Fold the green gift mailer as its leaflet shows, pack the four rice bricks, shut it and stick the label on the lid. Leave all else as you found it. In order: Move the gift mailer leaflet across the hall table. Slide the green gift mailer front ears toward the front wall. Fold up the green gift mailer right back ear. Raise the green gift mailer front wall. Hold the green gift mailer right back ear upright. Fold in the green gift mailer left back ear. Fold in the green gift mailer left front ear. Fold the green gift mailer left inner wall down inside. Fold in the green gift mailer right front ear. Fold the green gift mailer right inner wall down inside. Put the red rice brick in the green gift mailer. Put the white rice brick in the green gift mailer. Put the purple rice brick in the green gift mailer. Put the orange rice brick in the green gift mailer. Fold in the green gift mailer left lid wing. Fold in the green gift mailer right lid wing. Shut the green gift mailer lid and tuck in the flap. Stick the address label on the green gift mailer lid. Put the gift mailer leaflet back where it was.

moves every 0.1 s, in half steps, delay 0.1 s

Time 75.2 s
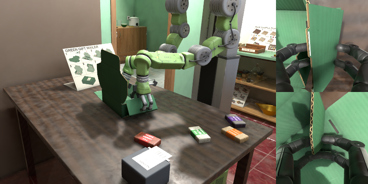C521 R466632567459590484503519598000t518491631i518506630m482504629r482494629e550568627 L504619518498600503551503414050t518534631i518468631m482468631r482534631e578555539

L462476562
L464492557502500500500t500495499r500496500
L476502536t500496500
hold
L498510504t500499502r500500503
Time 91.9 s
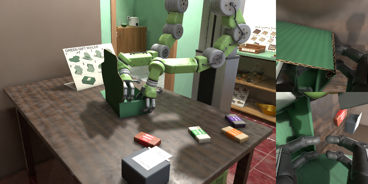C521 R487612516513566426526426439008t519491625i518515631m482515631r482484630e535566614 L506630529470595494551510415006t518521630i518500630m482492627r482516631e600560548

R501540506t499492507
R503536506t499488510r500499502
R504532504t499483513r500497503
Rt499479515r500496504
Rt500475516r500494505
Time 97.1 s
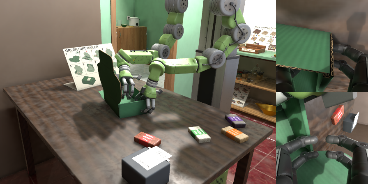C521 R487606516512566426526425439014t518485631i518515631m482515631r482484631e536566614 L506630529470595494551510414026t518521631i518479631m482479630r482521631e600561548

hold
R496492522508494505500t500494500i500506500m500506500r500494500 Lt500505500i500494500m500494501r500505500
R491484545515488508500t500488501i500512500m500512500r500489500 Lt500507501i500493500m500493501r500506500
R487484573525484515500t500484501i500517500m500517500r500484500 Lt500506500r500506500
R485490593532484519500 Lm500497500
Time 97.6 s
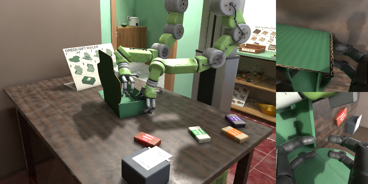C521 R485604524513573433534433434034t518474631i518525631m482525631r482475631e536565616 L506630529470595494551510414038t518527631i518473631m482473631r482526631e600561548

R481492605534480522500
R481494609536474522500i500503500m500503500 L502494500
R478498614534462523500 L498472498499504494500
R476500620534448525500 L497446494497508488500
R471502624532436525500 L491420489498512480500
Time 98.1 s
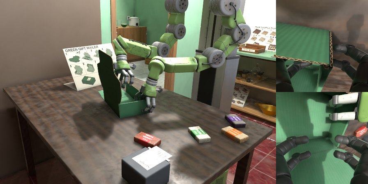C521 R480604549510589456560459431049t518468632i518532631m482532631r482468631e536564619 L506627528472596494549509413040t518528631i518472631m482472631r482528631e599560548

R471504626532430525500 L485410490499514474500
R473506626530430523500 L465424511501512474500
R473508624530428523500 L448450537502508476500
R471516624526428521500 L436474560504504478500
R468526621522426518500 L433494570506502480500
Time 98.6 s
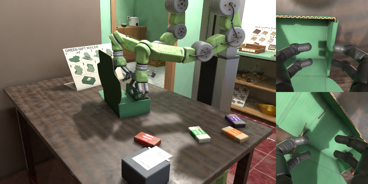C521 R473605581507599485596489474048t518468632i518532631m482532631r482468631e535563623 L498610532491600496542500409040t518528631i518472631m482472631r482528631e583551545

R466534621517426514500 L446530561507500487500
R468544615515428512500 L464564543505500492500
R480562595511440509500 L486586521
R495576572507454507500 L497586506
R506576545506470505500 L504574498502500502500
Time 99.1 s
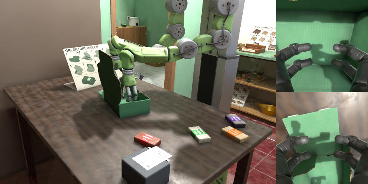C521 R465618608501600498595499531048t518468632i518532631m482532631r482468631e537569630 L488623543501600499542499409040t518528631i518472631m482472631r482528631e564549547

R515566530504482502500 L504558496
R532540521502492502500 L502546496
R551514517 L502538498
R559502498 L504522500
R553502477
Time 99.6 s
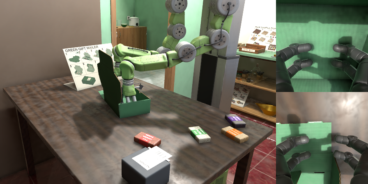C521 R474629615500600500591500541048t518468632i518532631m482532631r482468631e548574634 L487634543500600500542500409039t518528630i518473630m482473630r482528630e562553546

R524502464 Lm500499501
R492502461
R464502462
R451502463 Lt501499501m500498501
R454502455 Li500499502r500500502
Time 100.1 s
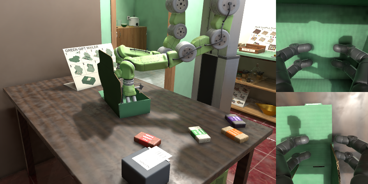C521 R473630606500600500591500541048t518468632i518532631m482533631r482468631e547574632 L487634543499600500542500409040t518528630i518473630m482473630r482528630e562553546

R465502446 Lm500498502
R480504442
R490504443
R499504452 Li500498502m500497502
R502502460m500499501 Lt500500502r500501502
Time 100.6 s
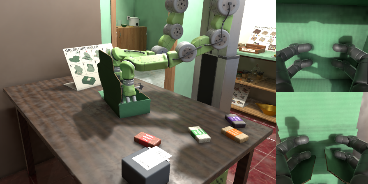C521 R466631593500600500591500541048t518468632i518532631m482533631r482468631e536571626 L487634543499600500542500409038t519527630i518473630m482473630r482528630e562553546

R505502466
R510500465 Li500498503
R520500462m500499500 L506516501t499501502m500497502r500501502
R524500458
R519502472m500499500
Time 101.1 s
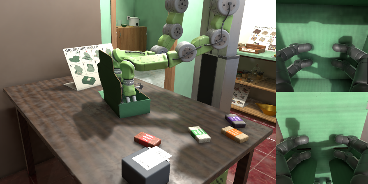C521 R469631584500600500591500541048t518468632i518532631m482532632r482468631e535570623 L487634543500600500542500409038t519527631i518473630m482473630r482528630e562553546

R509500487
Lt500502501i500497502m500497502r500501502
Rr500500501
R500500504 Lm500496502
R490500519
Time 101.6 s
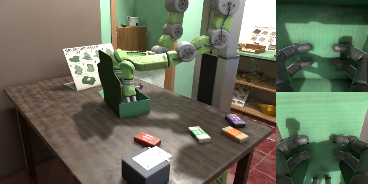C521 R471631581500600500591500541048t518468632i518532631m482531632r482468631e536570622 L487634543500600500542500409038t518527631i518473630m482473630r482528630e562553546

R480500538m500501499
R473498552500508498500m500502499 Li500496502
R472496558498520498500 Li500496503
R476488562494542495500m500501500r500500499 Lt500503501
R479484564493562493500e492502523
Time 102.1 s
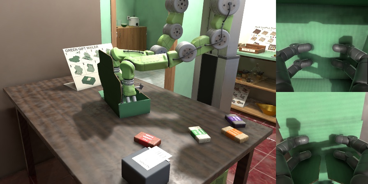C521 R465631592501600499595499532048t518468632i518532631m482533631r482468632e534570624 L487634543499600500542500409038t518527631i518473630m482473630r482528630e562553546

R479482564493578491500e488500523
R478486562493586489500e484496522 Li500495503r500502502
R475490554493590487500e478490520
R475498546494590483500e474490518 Lm500495502
R476502538496590481500
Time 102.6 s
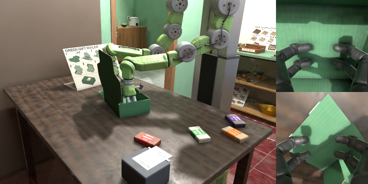C521 R459627607506599489592490462048t518468632i518532631m482533631r482468631e531569630 L487634543499600500542500409039t518528630i518473630m482473630r482528630e562553546

R476504536498588482500
R479506530498578484500
R484510522497564488500
R491524511499540492500 Li500494503
R498534504500520496500
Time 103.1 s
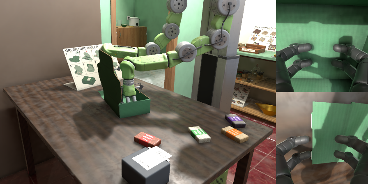C521 R454629615510597480546477414048t518468632i518532631m482533631r482468631e525567634 L487634543499600500542500409039t518528630i518473630m482472630r482528630e562553546

R500526498
R502510496 Lt501501501
R507502487 Lt501501501
R512500477 Lt501501501
R512492479500500500500 Lt500501501
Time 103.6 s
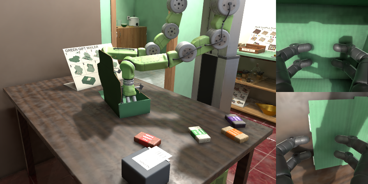C521 R455633613510597480541477412048t518468631i518532631m482533631r482468631e525567633 L487634543499600500542500409040t519528630i518473630m482472630r482528630e562553546

R507480489 Lt500501502
R505468490 Li500493504r500503503
R505458486t500502499r500501500
R510452479r500502500 Li500493503
R515450471t500504499 Lt500500501i500493503
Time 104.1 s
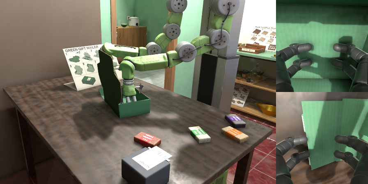C521 R456626611509598480541478411052t518464632i518532631m482533631r482465631e526567633 L487634543500600500542500409040t519528631i518473631m482471631r482528631e562553546

R518454462 Lm500497502
R523460454t500506498r500505499 Lt499500501
R525468446t500507498 Lr500503502
R528480441r500505499
R528492441t500502500r500502500 Lm500498502
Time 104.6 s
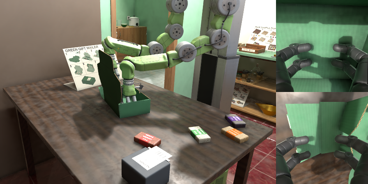C521 R461615599509598480541478412046t518470630i518532631m482533631r482469631e529565629 L487634543499600500542500409040t518528631i518472631m482471631r482528631e562553546

R524500446t500498501r500499500 Lt500500501
R515508467
R503516492
R490520521t500499500 Lm500499502
R482522540
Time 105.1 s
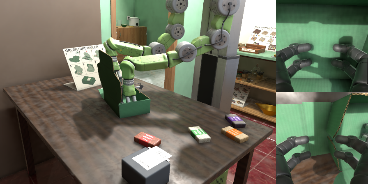C521 R464617593510597480541478412048t518468631i518532631m482533631r482468631e531565628 L487634543499600500542500409040t518528631i518472631m482471631r482528631e562553546

R476526556
R474528556
R485536533
R500540502 Lm500500502
R512538479
